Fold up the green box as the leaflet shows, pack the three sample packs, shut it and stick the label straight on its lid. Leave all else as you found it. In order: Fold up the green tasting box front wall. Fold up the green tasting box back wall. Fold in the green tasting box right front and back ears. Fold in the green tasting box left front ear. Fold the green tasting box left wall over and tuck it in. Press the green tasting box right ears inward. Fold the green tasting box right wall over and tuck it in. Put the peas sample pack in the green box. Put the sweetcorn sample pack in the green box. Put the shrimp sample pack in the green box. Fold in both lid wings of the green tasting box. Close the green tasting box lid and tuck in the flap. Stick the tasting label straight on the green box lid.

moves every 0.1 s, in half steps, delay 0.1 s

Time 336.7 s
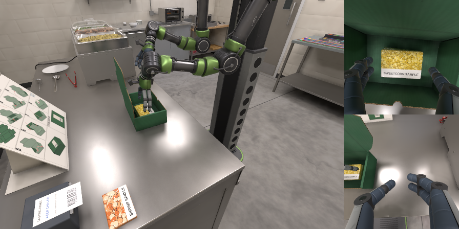C537 R446592499449581471451500587025t500478645i512520646m488521647e547573545 L459615430482598489457502590120t500568645i512431647m488432647e560566440

L553452417496484493500t500505500
L566460400495480491500
L578470386497478492500
L587482374498478494500
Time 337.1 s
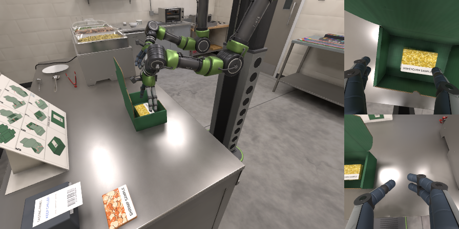C537 R446592499449581471451500587025t500478645i512520646m488521647e547573545 L468607416487598486450506586126t500575646i512426647m488426647e563567438

L592494366499476496500
L594502365499476496500
L597508367499476498500
L597510367499476498500
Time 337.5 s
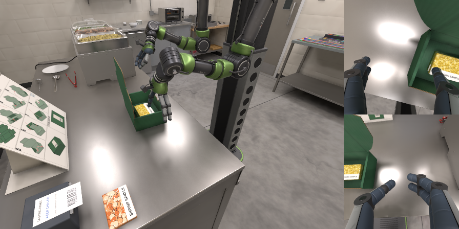C537 R446592499449581471451500587025t500478645i512520646m488521647e547573545 L483606394491598484438507578126t500575646i512426647m488426647e570569434

L597512367500476500500
L597514367500476500500
L599514368500476500500
L599516368500476500500
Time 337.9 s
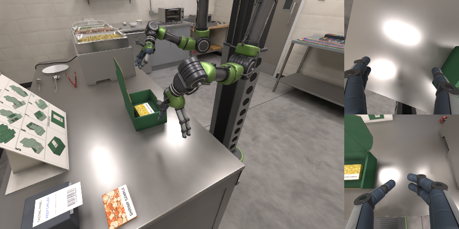C537 R446592499449581471451500587025t500478645i512520646m488521647e547573545 L499608371493598484428506569126t500575646i512426647m488426647e575569429

L600516370500476500500
L600516370499476503500
L600516370499476503500
L600516370499476503500
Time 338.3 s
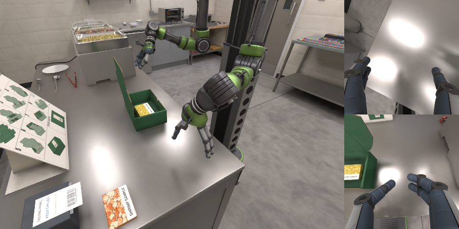C537 R446592499449581471451500587025t500478645i512520646m488521647e547573545 L516611349495599484419505559126t500575646i512426647m488426647e578568422

L603516371499476503500
L603514371498476501500
L603514373498476501500
L603514373496476501500
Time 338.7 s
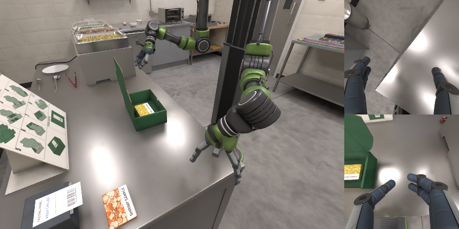C537 R446592499449581471451500587025t500478645i512520646m488521647e547573545 L533614327495598483412504547126t500575646i512426647m488426647e580564411

L604514375497476503500
L604512375497474503500
L601510380497476503500
L593508393494478502500
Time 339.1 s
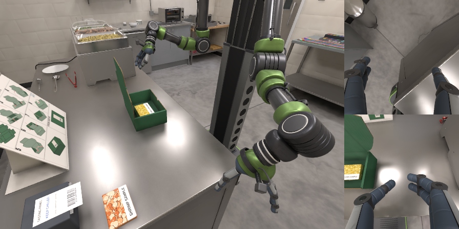C537 R446592499449581471451500587025t500478645i512520646m488521647e547573545 L550617305496598482406503533126t500575646i512426647m488426647e584557396

L567504429496484501500
hold
L512496492
hold
